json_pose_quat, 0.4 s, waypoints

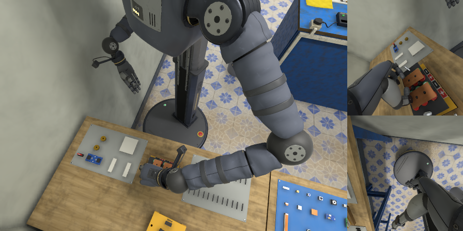R 175 -112 71, 9 92 -37, -8 -36 -93, 96, tips 15 -12 123, 21 106 124, 4 106 125, -13 107 122, -28 104 102. L 399 251 67, 0 -1 -100, -41 91 -1, 14, tips 17 -26 106, 17 -67 108, 6 -44 68, -10 -41 61, -21 -40 55. Base. Camera 424 392 847, -31 -30 -90, -68 73 -1
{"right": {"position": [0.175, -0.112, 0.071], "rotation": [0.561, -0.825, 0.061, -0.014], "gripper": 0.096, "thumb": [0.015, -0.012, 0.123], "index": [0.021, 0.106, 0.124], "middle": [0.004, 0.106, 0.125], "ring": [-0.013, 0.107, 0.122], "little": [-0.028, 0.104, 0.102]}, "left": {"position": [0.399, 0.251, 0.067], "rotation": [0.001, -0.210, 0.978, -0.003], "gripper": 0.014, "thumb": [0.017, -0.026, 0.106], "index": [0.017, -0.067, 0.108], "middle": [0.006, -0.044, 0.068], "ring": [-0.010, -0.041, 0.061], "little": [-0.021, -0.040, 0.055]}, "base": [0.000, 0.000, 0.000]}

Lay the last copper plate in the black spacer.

{"left": {"position": [0.399, 0.250, 0.064], "gripper": 0.000, "thumb": [0.018, -0.029, 0.105], "index": [0.018, -0.063, 0.106], "ring": [-0.010, -0.041, 0.062], "little": [-0.021, -0.040, 0.056]}}
